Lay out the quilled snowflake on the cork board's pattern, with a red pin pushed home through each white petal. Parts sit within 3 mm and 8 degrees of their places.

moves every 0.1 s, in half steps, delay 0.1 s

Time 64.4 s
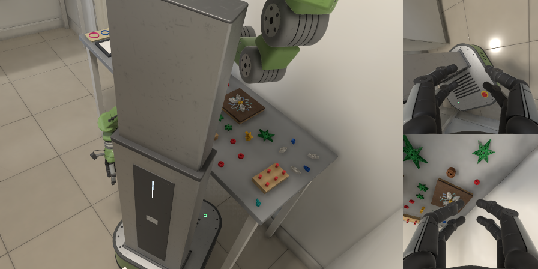C547 R543671528540591487530500596021t518481647i518518646m482519647r482481647e540621462 L438781433509591459456541580050t518533647i518467647m482467647r482533647e470658449

hold
hold
hold
hold
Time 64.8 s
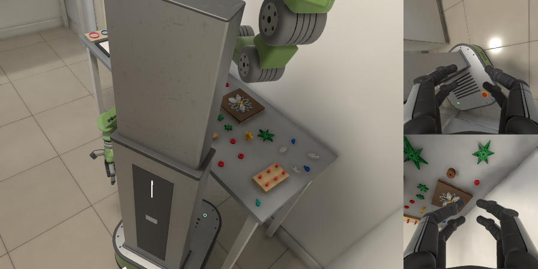C547 R543671528540591487530500596021t518481647i518518646m482519647r482481647e540621462 L438781433509591459456541580050t518533647i518467647m482467647r482533647e470658449

hold
R510502491501506502500
R524506483501514504500
R545520468504522507500
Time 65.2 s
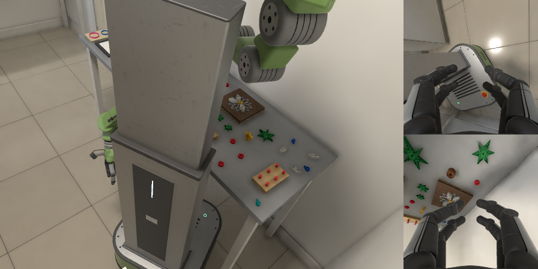C547 R543671528539591487531500595021t518481647i518518646m482519647r482481647e540621462 L438781433509591459456541580050t518533647i518467647m482467647r482533647e470658449

R564536456505530511500
R579548442506532513500
R589552434508530514500
R591552428508524514500
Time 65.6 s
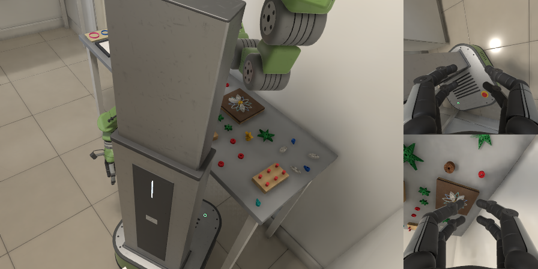C547 R555678519529594483549500587021t518481647i518518646m482519647r482481647e549629454 L438781433509591459456541580050t518533647i518467647m482467647r482533647e470658449

R590548424508518512500
R589546420510512512500
R589542420510508512500e525538414
R589538418509502510500e518528418
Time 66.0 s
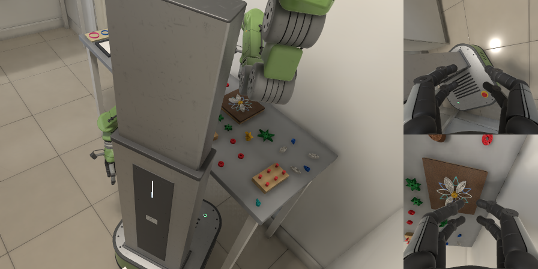C547 R577690501516598488562500579021t518481647i518518646m482519647r482481647e559643431 L438781433509591459456541580050t518533647i518467647m482467647r482533647e470658449

R586534417509498510500e509522422
R585532413507494510500
R585528413507492508500
R584524411506488507500
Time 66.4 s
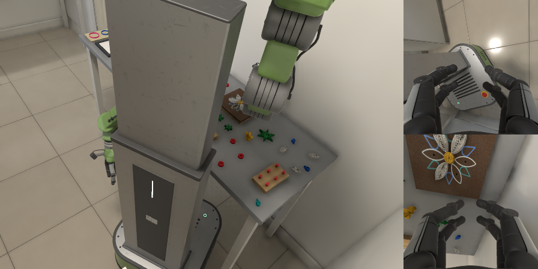C547 R593697486508599494561500580021t518481647i518518646m482519647r482481647e560647419 L438781433509591459456541580050t518533647i518467647m482467647r482533647e470658448

R584522409504484507500
R582518409504484507500
R581514408504482505500
R579510406501480504500
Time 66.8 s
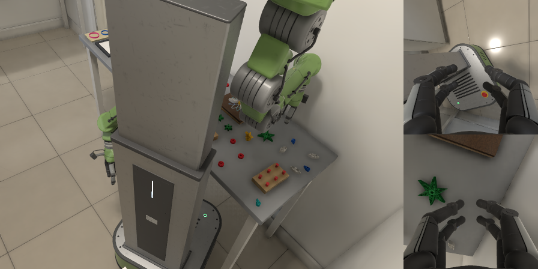C547 R611702467502600499552500585021t518481647i518518646m482519647r482481647e559648411 L438781433509591459456541580050t518533647i518467647m482467647r482533647e470658448

R579508406501480502500
R579506406500480500500
R577502407498482501500
R568500413498484499500
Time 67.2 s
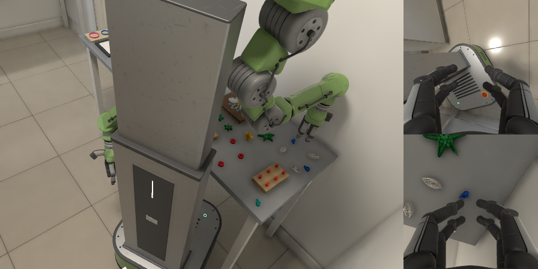C547 R630704444499600502538499592021t518481647i518518646m482519647r482481647e562647410 L438781433509591459456541580050t518533647i518467647m482467647r482533647e470658449

R559500424497488497500
R541502446497492497500
R524502468
R510502485498498499500
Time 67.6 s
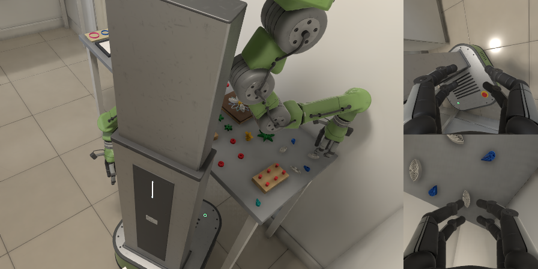C547 R641705430500600501531499595021t518481647i518518646m482519647r482481647e567647410 L438781433509591459456541580050t518533647i518467647m482467647r482533647e470658449

hold
hold
hold
hold
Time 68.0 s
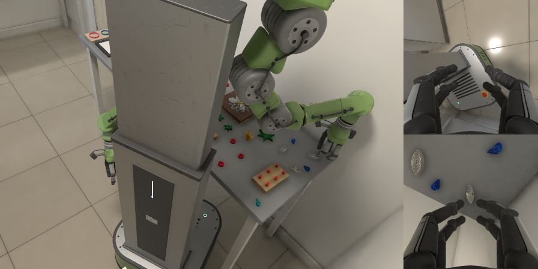C547 R642705429500600501530500595021t518481647i518518646m482519647r482481647e567647410 L438781433509591459456541580050t518533647i518467647m482467647r482533647e470658449

hold
R499498502
hold
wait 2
R494504500497498490500
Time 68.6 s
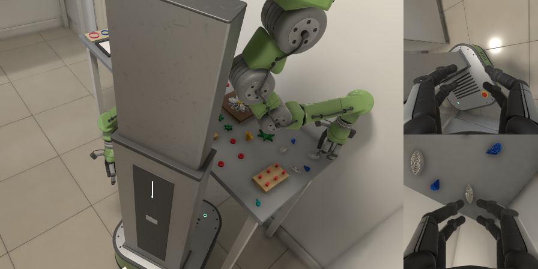C547 R642705429500600500530500595021t518481647i518518646m482519647r482481647e567647410 L438781433509591459456541580050t518533647i518467647m482467647r482533647e470658449

R492510500494496481500
R488518501493494475500
R488522501492494473500
R490528501494496481500
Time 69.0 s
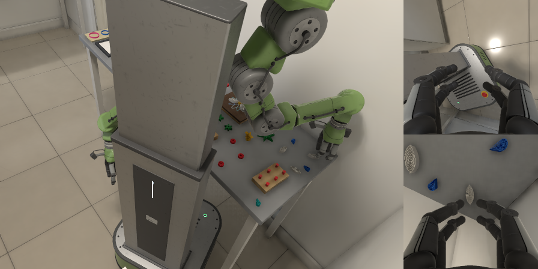C547 R641707429512599497528500596021t518481647i518518646m482519647r482481647e560649409 L438781433509591459456541580050t518533647i518467647m482467647r482533647e470658449

R496528501
R500518500
hold
hold
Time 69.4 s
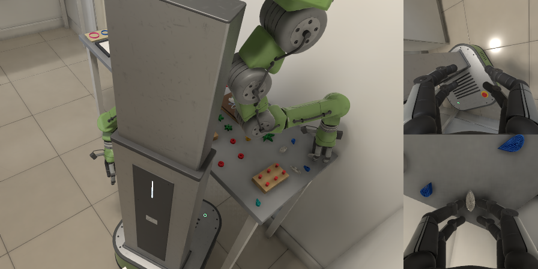C547 R640712429520598495526500597021t518481647i518518646m482519647r482481647e555650407 L438781433509591459456541580050t518533647i518467647m482467647r482533647e470658449

Rt500503500i500498500m500497500r500503500
Rt500502499m500497499r500504499
Rt500502499i500497499m500496499r500504499
Rt500502499i500497499m500497499r500503499
hold
Rt500501500
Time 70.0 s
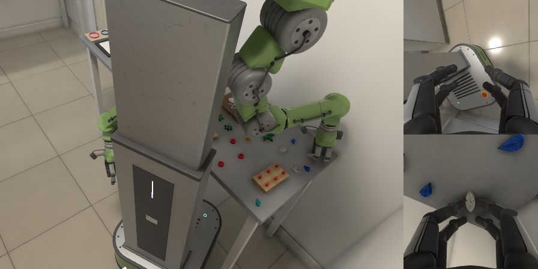C547 R640712429520598495526500597016t518483646i518516646m482515646r482485646e555650407 L438781433509591459456541580050t518533647i518467647m482467647r482533647e470658449

hold
R500498500
R500488500
R500474500r500501500
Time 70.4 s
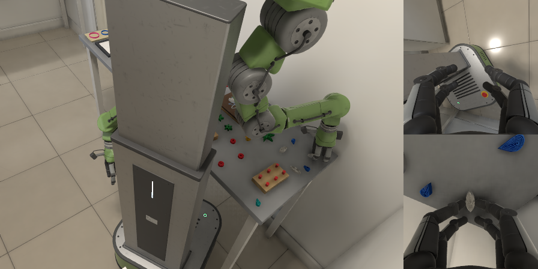C547 R640711429520598495526500597015t518484646i518515646m482514646r482486646e555650407 L438781433509591459456541580050t518533647i518467647m482467647r482533647e470658449

R494464508501496502500t500501500
R488460522502492506500
R472468548501484512500
R459480572503476516500i500498500m500499500
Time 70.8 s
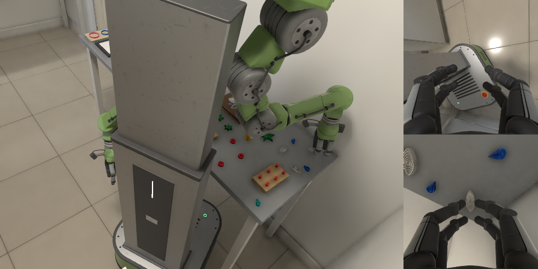C547 R637704435516599497520500598015t518484646i518515645m482514646r482487646e556649408 L438781433509591459456541580050t518533647i518467647m482467647r482533647e470658449

R442490588503470516500t500501500e510488505
R432494595501468516500e508488506
R424494595500468515500t500502500r500501500e507490508 Le502500499
R419492594501468512500m500499500
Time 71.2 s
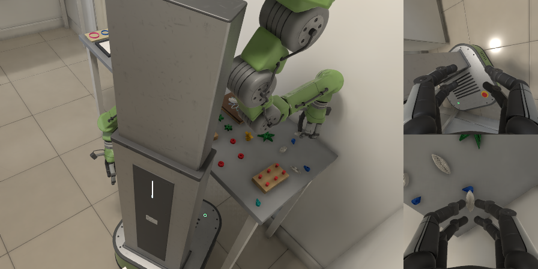C547 R623702454506600499497501600014t518484646i518515646m482514645r482487646e558646409 L438781433509591459456541580050t518533647i518467647m482467647r482533647e470658449

R417490593501468510500
R416488591502468506500i500497500r500501500
R414488592502468501500t500502499m500499500
R414486590502468499500
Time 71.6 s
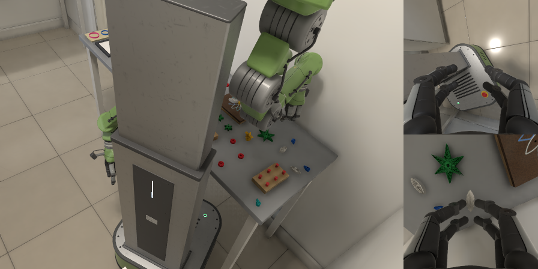C547 R607700472502600499477501597014t518485646i518514646m482513645r482488646e559646411 L438781433509591459456541580050t518533647i518467647m482467647r482533647e470658449

R414484590503468497500i500497499r500501500
R414484590506466492500
R413488586509464487500
R417492580513464486500
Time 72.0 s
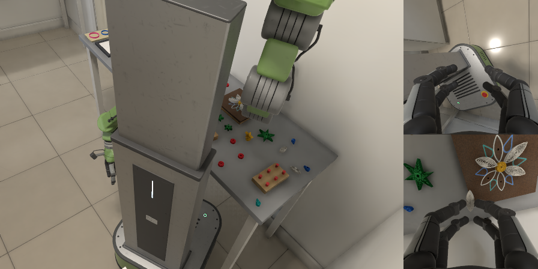C547 R586697493509600503451501587013t518485646i518514646m482512645r482489646e559646418 L438781433509591459456541580050t518533647i518467647m482467647r482533647e470658449

R436506565513470486500
R455520546511476488500
R478528523508486493500
R494526508
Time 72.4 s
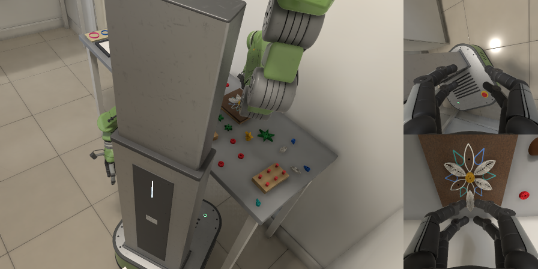C547 R577699504516598512437501577013t518485646i518514646m482512645r482489646e558647421 L438781433509591459456541580050t518533647i518467647m482467647r482533647e470658449

R500518500
hold
hold
hold
hold
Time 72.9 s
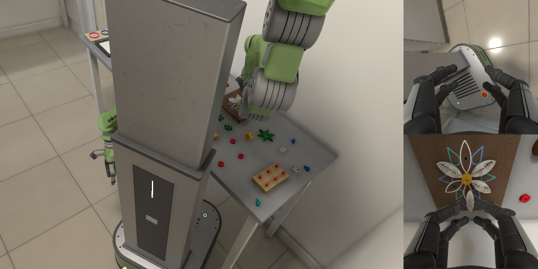C547 R576702504516598513436500577013t518485646i518514646m482512645r482489646e557648420 L438781433509591459456541580050t518533647i518467647m482467647r482533647e470658449

hold
hold
R501498498
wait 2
R499500498
hold
R501504496
R499512490
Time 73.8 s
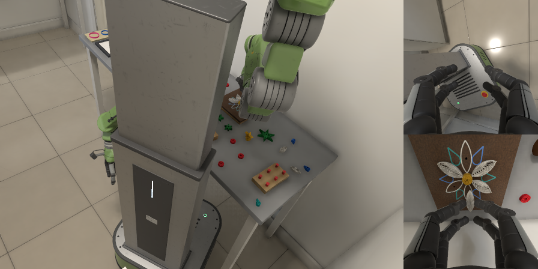C547 R576702504516598513436500577013t518485646i518514646m482512645r482489646e557648420 L438781433509591459456541580050t518533647i518467647m482467647r482533647e470658449

R499518488
R497520490
R496516495
hold
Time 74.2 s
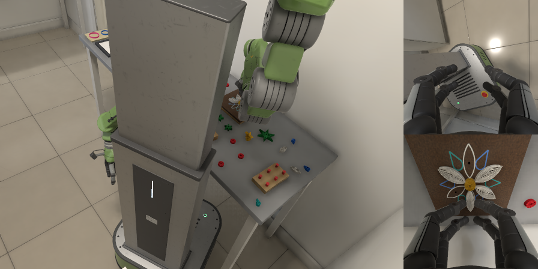C547 R576706502516598513436500577013t518485646i518514646m482512645r482489646e557649418 L438781433509591459456541580050t518533647i518467647m482467647r482533647e470658449

hold
hold
Rt500501500i500499499
Rt500499500i500499500
Ri500501500m500501500r500499500
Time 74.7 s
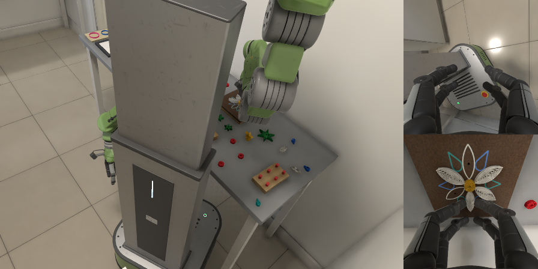C547 R576707502516598513436500577013t518485646i518514646m482512645r482489646e557649418 L438781433509591459456541580050t518533647i518467647m482467647r482533647e470658449

Rt500498500i500502500m500502500r500498500
Rt500498500i500503500m500503500r500497500
Rt500498500m500503500r500497500
Ri500503500m500504500r500495500
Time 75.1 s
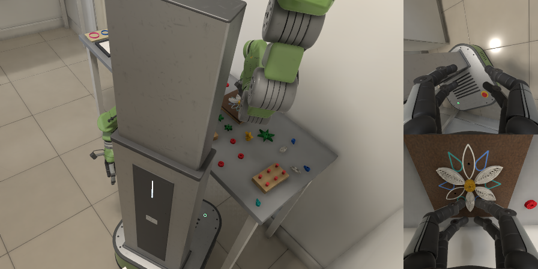C547 R576707502516598513436500577017t518483646i518516646m482514645r482487646e557649418 L438781433509591459456541580050t518533647i518467647m482467647r482533647e470658449

Rm500503501r500496501
Rm500503501r500496501
hold
hold
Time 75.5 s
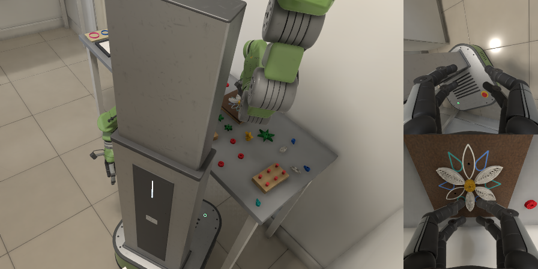C547 R576707502516598513436500577021t518482646i518518646m482518646r482482646e557649418 L438781433509591459456541580050t518533647i518467647m482467647r482533647e470658449

R500486500
R501472498501498498500
R505468494503494497500
R511472488505486494500
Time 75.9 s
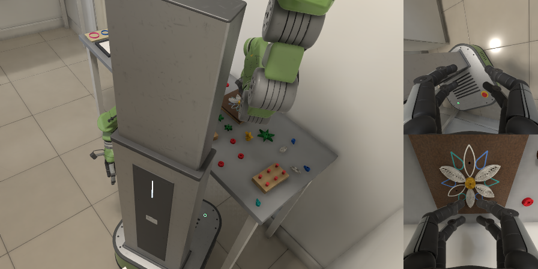C547 R576703502516598514435500576021t518482646i518519646m482518646r482481647e557649417 L438781433509591459456541580050t518533647i518467647m482467647r482533647e470658449

R528480475510468491500
R545490460515450487500
R561498445518438489500
R571502436518434489500
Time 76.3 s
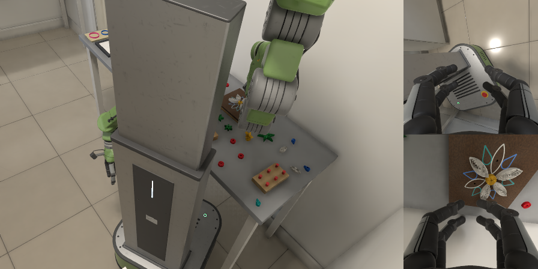C547 R583700496517595527417500555021t518482646i518519646m482518646r482481647e556649407 L438781433509591459456541580050t518533647i518467647m482467647r482533647e470658449

R578502431514434492500
R581504428507438496500
R584504423499442498500e486504525
R585502419491450498500e510506541
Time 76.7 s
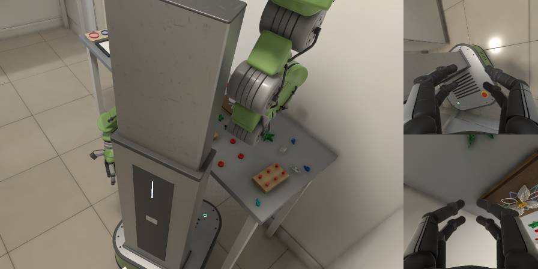C547 R600700481504591540401500511021t518482646i518519646m482518646r482481647e548648397 L438781433509591459456541580050t518533647i518467647m482467647r482533647e470658449

R581498414483464499500e527502542
R576496409474480497500
R560494412468504497500
R540494415464528498500
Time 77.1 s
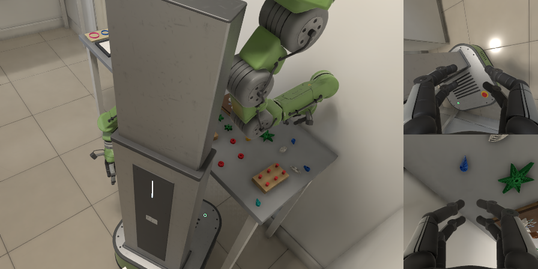C547 R616700463497596529401500489021t518482646i518519646m482518646r482481647e552649405 L438781433509591459456541580050t518533647i518467647m482467647r482533647e470658449

R517494424465552502500
R498498436470570505500
R481502449476580505500
R471506456483582505500
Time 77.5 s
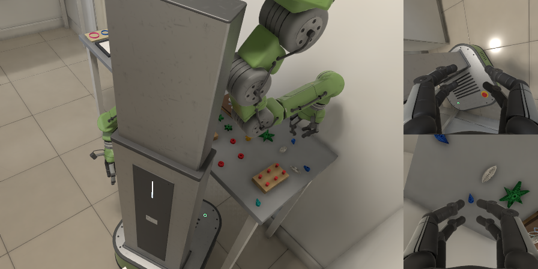C547 R619699447501600508404499529021t518482646i518519646m482518646r482481647e552647405 L438781433509591459456541580050t518533647i518467647m482467647r482533647e470658449

R465514464489576505500
R465518473495566504500
R472522483496546501500
R483520492498526501500
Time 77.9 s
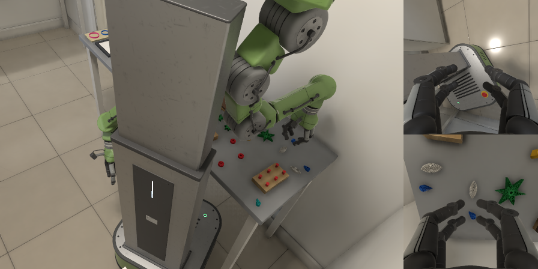C547 R612702440500600501432500574021t518482646i518519646m482518646r482481647e546648402 L438781433509591459456541580050t518533647i518467647m482467647r482533647e470658449

R493512498
hold
hold
R500500500500500500500
hold
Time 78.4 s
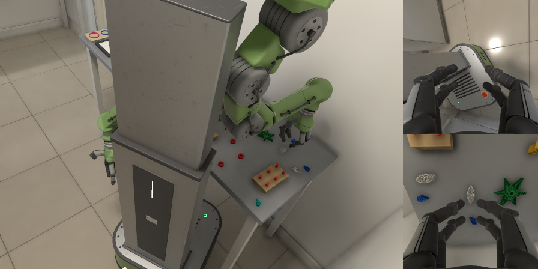C547 R610705439500600500438500578021t518482646i518519646m482518646r482481647e544648401 L438781433509591459456541580050t518533647i518467647m482467647r482533647e470658449

hold
R499508498
R499518498500502500500
R497528497500504500500
R497534497
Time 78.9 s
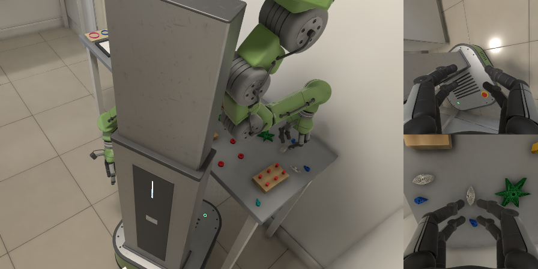C547 R610707439500600500439500579021t518482646i518519646m482518646r482481647e544649401 L438781433509591459456541580050t518533647i518467647m482467647r482533647e470658449

R498530499
R499522498
hold
hold
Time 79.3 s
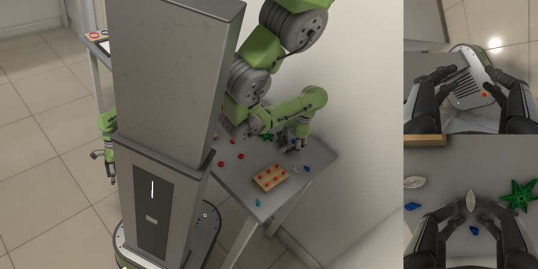C547 R610713439500600500439500579021t518482646i518518646m482518646r482482646e543650400 L438781433509591459456541580050t518533647i518467647m482467647r482533647e470658449

hold
Rt500504500i500496500m500496500r500504500
Rt500502499i500497499m500497499r500503499
Rm500497499r500503499
Rt500501500i500498499m500497499r500503499
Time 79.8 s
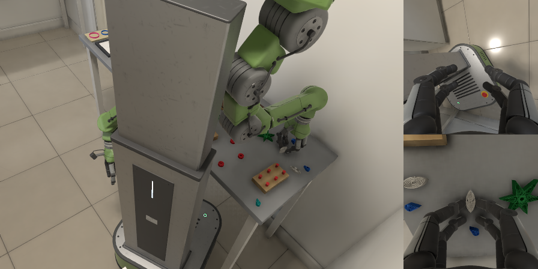C547 R610713439500600500439500579016t518484646i518516646m482516646r482484646e543650400 L438781433509591459456541580050t518533647i518467647m482467647r482533647e470658449

R500500500i500498500
hold
hold
hold
